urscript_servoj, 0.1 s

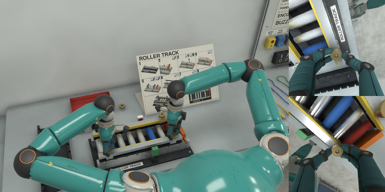R joints 130 48 -85 114 109 -81 133, 392 -17 111, 0 0 -100, 74 -67 0, 21, tips 0 -20 145, 12 17 146, -12 18 146. L joints 93 88 -50 128 -75 96 -136, 389 258 110, 0 1 -100, -93 37 0, 21, tips 0 20 145, 12 -18 146, -12 -19 146. Torso joints 406. Base. Camera -399 370 1003, 75 -25 -62, -31 -95 0
servoj([2.2710, 0.8456, -1.4787, 1.9870, 1.9059, -1.4148, 2.3248]) # right
rq_move(213) # right
set_thumb([0.000, -0.020, 0.145]) # right
set_index([0.012, 0.017, 0.146]) # right
set_middle([-0.012, 0.018, 0.146]) # right
servoj([1.6157, 1.5345, -0.8708, 2.2424, -1.3141, 1.6806, -2.3756]) # left
rq_move(213) # left
set_thumb([0.000, 0.020, 0.145]) # left
set_index([0.012, -0.018, 0.146]) # left
set_middle([-0.012, -0.019, 0.146]) # left
set_torso([0.406])
set_base([0.000, 0.000, 0.0000])

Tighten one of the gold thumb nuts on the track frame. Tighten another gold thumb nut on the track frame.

servoj([2.3008, 0.8464, -1.5149, 1.9830, 1.9244, -1.3873, 2.7306]) # right
set_thumb([0.000, -0.021, 0.145]) # right
set_index([0.012, 0.018, 0.146]) # right
set_middle([-0.012, 0.019, 0.146]) # right
servoj([1.5929, 1.5278, -0.8412, 2.2417, -1.3165, 1.6910, -2.7918]) # left
rq_move(212) # left
set_thumb([0.000, 0.021, 0.145]) # left
set_index([0.012, -0.019, 0.146]) # left
set_middle([-0.012, -0.020, 0.146]) # left
set_base([0.000, 0.000, -0.0001])
